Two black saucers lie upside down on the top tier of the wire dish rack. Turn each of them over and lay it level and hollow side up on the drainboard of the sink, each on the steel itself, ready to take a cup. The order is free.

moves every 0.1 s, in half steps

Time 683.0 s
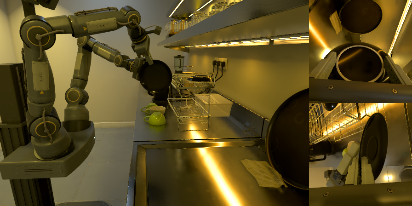C516 R495523478533575557496562422004e406495411 L501538483579527445522404484090e394497558

L498498498500500500520
hold
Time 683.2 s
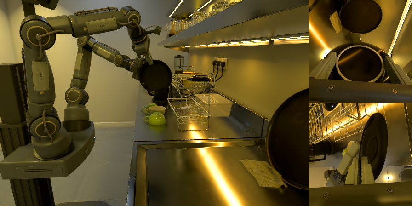C516 R495523477533575557496562422004e406495411 L501538483579527445522404484090e394497558

hold
hold
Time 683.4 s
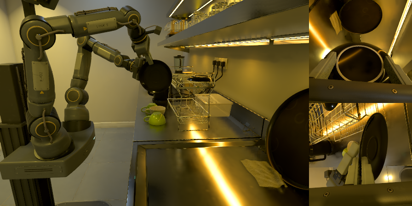C516 R495523477533575557496562422004e406495411 L501538483579527445522404484090e394497558

hold
hold
